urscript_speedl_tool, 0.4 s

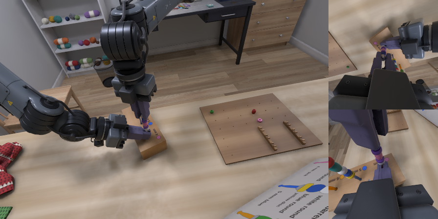R -105 440 336, 83 52 19, 22 0 -98, 3. L -99 342 337, 0 100 0, -94 0 33, 13. Base. Camera 512, -7 70 71, 99 10 0

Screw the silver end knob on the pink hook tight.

speedl(in_tool([0.001, 0.000, 0.000, 0.00, 0.00, 0.00]), a=5) # right
rq_move(255) # right
speedl(in_tool([0.000, 0.001, 0.000, -0.01, 0.01, 2.06]), a=5) # left
rq_move(255) # left
set_base([0.000, 0.000, 0.000])
